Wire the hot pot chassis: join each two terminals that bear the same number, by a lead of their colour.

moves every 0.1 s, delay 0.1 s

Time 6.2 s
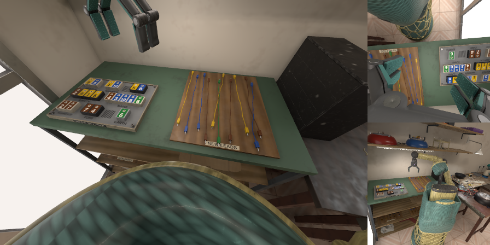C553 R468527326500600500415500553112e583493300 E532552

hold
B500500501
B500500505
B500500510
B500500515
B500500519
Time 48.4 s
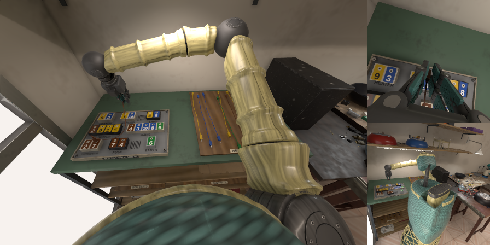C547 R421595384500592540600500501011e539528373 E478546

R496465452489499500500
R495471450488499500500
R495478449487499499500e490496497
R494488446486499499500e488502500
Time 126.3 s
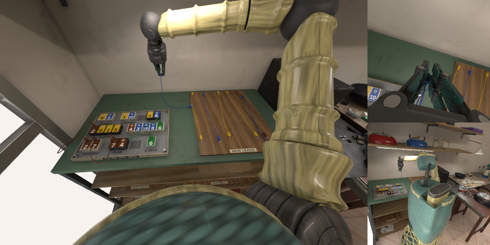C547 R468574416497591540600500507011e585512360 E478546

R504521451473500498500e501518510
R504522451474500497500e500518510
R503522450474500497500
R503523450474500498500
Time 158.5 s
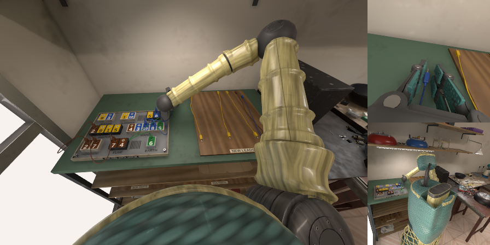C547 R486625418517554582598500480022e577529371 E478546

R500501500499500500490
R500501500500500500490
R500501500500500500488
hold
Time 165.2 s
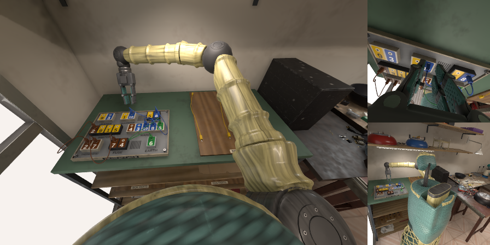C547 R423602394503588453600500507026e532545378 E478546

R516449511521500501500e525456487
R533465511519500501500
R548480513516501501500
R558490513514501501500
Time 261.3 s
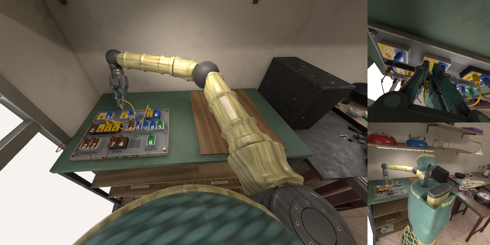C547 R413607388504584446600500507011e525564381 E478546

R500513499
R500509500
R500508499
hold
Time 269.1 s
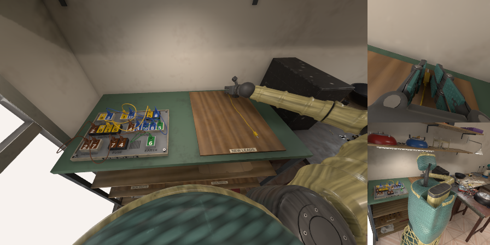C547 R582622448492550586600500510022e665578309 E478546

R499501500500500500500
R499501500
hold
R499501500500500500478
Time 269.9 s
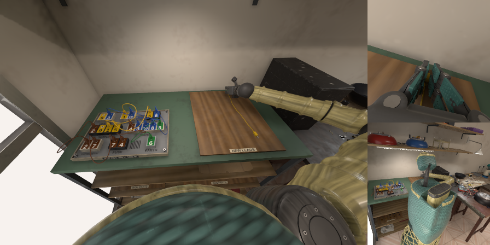C547 R582622448492550586600500509011e665578309 E478546

R500491499
R499479497
R497462494
R493448493502500500500
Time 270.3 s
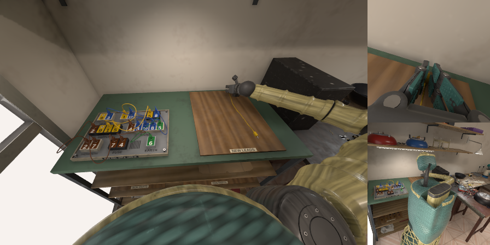C547 R582618447492550586600500509011e666578308 E478546

R485441494504500500500
R478440495506501500500
R473440496508501500500
R472441497509501500500
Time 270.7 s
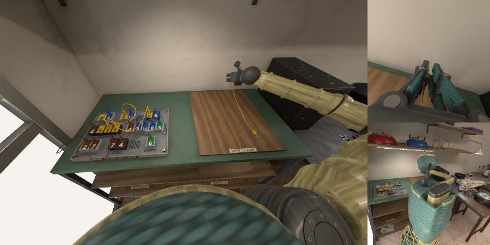C547 R574591444492544589600500509011e664575310 E478546

R471442497509500501500
R471443497509500501500
R472443498509501501500
R472445498508501501500
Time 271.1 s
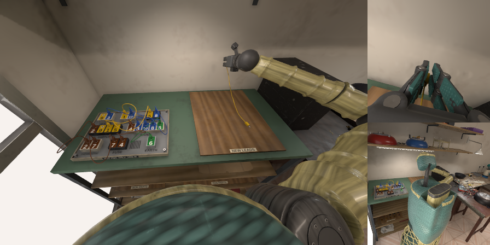C547 R563565444493532595600500508011e660569319 E478546

R467450497507500500500
R461457496507500500500e479480527
R451472496e473480533
R442486497502500500500
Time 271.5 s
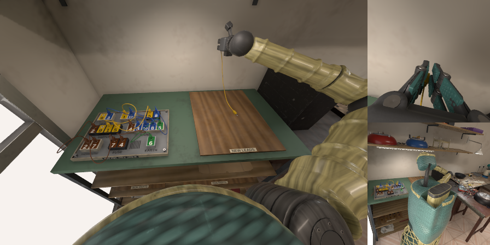C547 R547545442493522597600500507011e651560331 E478546

R436493497
R434495496
R433496495
R433497496
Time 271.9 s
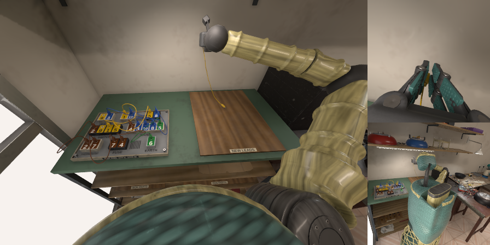C547 R523542441493521598600500507011e638551344 E478546

R434497496e447479534
R434496496e445482532
R433496495e443483529
R433496495
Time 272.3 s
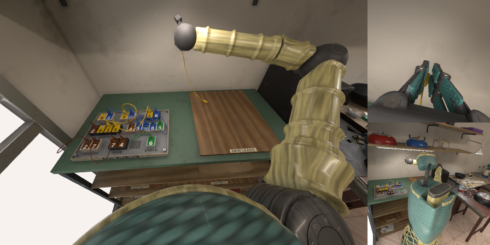C547 R493540440493521597600500507011e614541359 E478546

R434497495
R434496495
R434496496
R434497496
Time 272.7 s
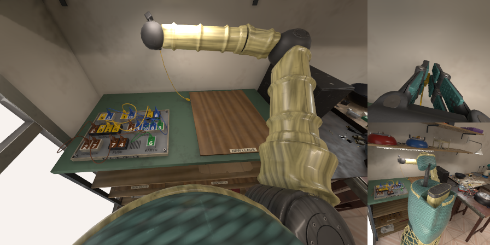C547 R464539438493521597600500507011e587533369 E478546

R434497496e436494510
R435496495
R435496495
R435496495
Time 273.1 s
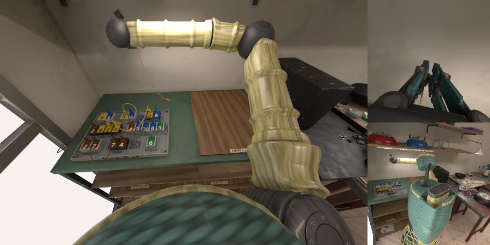C547 R431537437493521597600500507011e551529374 E478546

R437499495499499500500
R443505495496499500500
R459517494490500500500
R476531492482500499500
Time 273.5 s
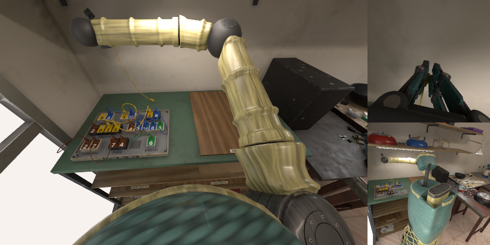C547 R405539435493527596600500507011e527529372 E478546

R491543492476499498500
R499550491471499498500e494528509
R502549486470500498500e495529509
R502544478470501498500e494523506
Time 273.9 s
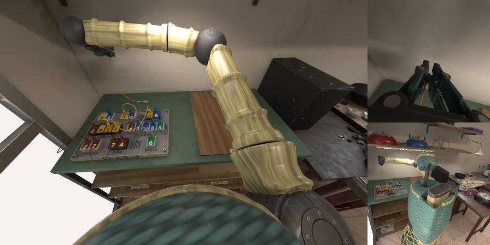C547 R401555431494556583600500508011e523537375 E478546

R502533465471501498500
R503524456471500498500
R504521451471500497500
R504521450471500497500e496510501
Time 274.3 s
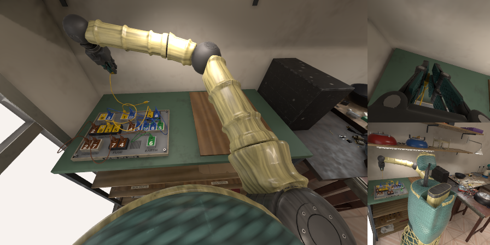C547 R401572417496586551600500507011e521546377 E478546

R504522449471500498500e500499500
R504522449471500498500e502499500
R505521448471500498500e502505502
R504524448472501497500e502512503
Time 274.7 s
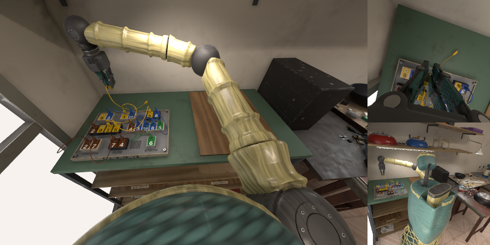C547 R403582392499600505600500508011e521548377 E478546

R503524449473501497500
R501523450475500498500
R495523458478500499500
R487523469482500499500
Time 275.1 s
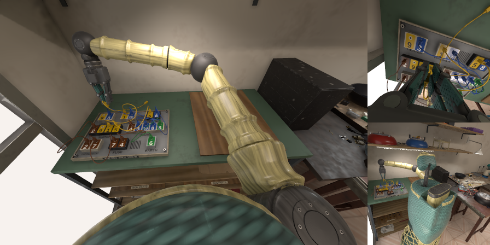C547 R404592372502596471600500507011e521556379 E478546

R478522482488500499500
R473519491493500499500
R478514497496501499500
R486509498498501500500
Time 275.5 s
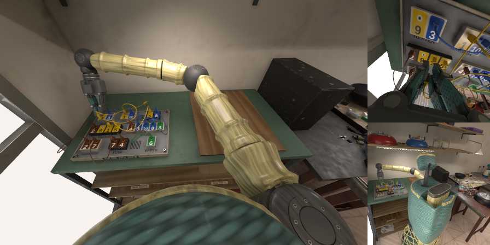C547 R395601363504588452600500508011e512567378 E478546

R493504499499500501500
hold
hold
hold
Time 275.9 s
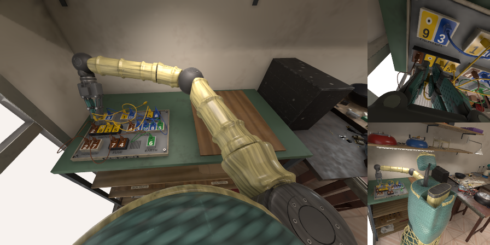C547 R391603362504587450600500508011e508569377 E478546

hold
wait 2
R500507501
R500515502e499511501
R499520503500501500500
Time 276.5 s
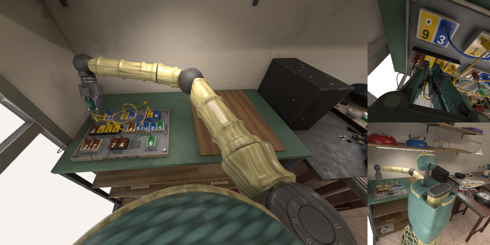C547 R391606363504587451600500507011e508569377 E478546

R499520502
R500517501
R500511500500500500500
R500508500
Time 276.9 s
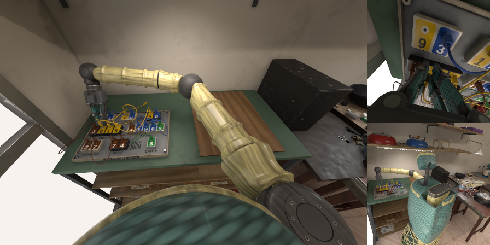C547 R391615363503587450600500507011e508575377 E478546

R500506500
R500505500
hold
hold
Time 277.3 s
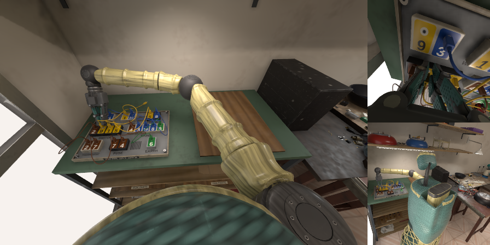C547 R391617363503586450600500507011e508577377 E478546

hold
hold
R501505500
R501509500502500500500
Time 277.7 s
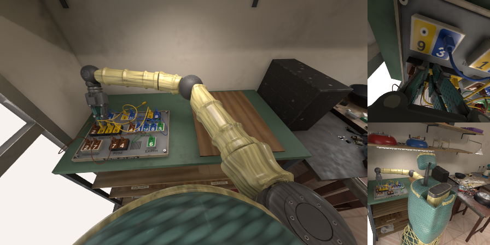C547 R391617363503586450600500507011e508577377 E478546

R500511500
R500514500
Re500506501
hold
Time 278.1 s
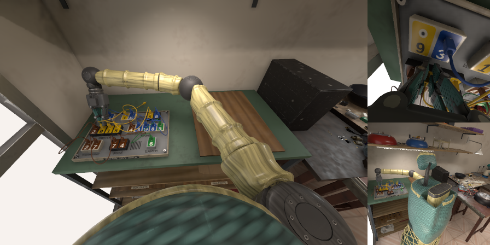C547 R391618364503586450600501507011e508577377 E478546

R500505500
R500501500501500499500
R500500500
hold
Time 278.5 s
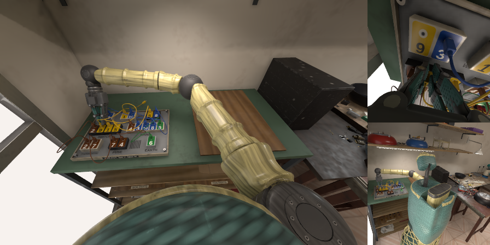C547 R391616363503586450600500507011e508576377 E478546

hold
R501500500501500500511
hold
R500500500
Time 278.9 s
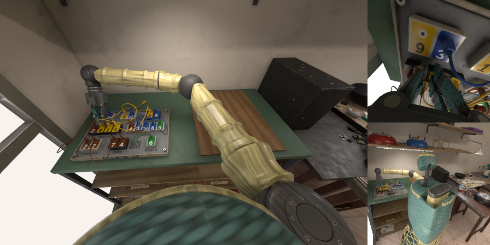C547 R391617363503587450600500506021e508576377 E478546

hold
R499495501
R500486505
R500470509503500500504
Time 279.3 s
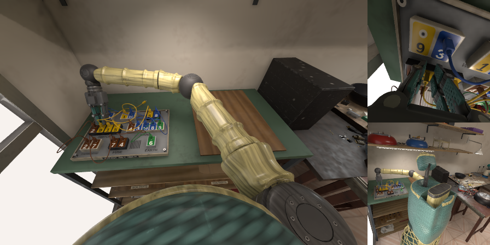C547 R391615364503587451600500507022e508575377 E478546

R499453513508500500500e498467497
R500442515515500501500e499455496
R503440516522501500500e503446494
R511452522526503498500
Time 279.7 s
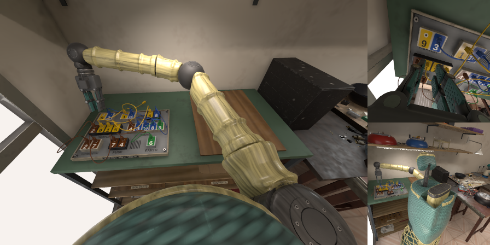C547 R392591371503595470600499506026e508556375 E478546

R521472532527506496500
R529489542528508494500
R534500548529509494500
R536505548529510495500e526478500
